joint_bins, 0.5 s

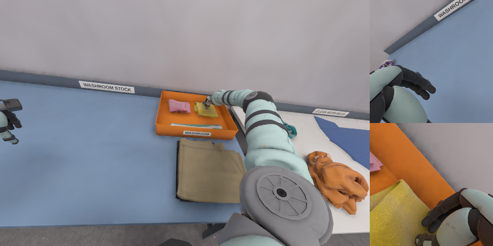R joints 85 84 -118 49 110 -14 37, 573 -728 838, 17 -15 -97, 76 -61 22, 12, tips 13 27 104, 18 52 105, 4 51 105. L joints 89 42 -48 90 88 -110 92, 630 89 993, 0 0 -100, -100 2 0, 53, tips 13 -7 104, 18 -72 106, 3 -72 105. Torso joints 171. Base. Head -43 31. Camera 176 -63 1295, 49 -58 -65, -66 -73 15

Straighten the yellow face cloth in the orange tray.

125 126 128 126 128 130 129 37 128 128 128 128 128 128 128 128 128 128 128 128 128 128 128 128 167 128 128 128 128 128 128 128 128 128 128 128 128 128 128 128
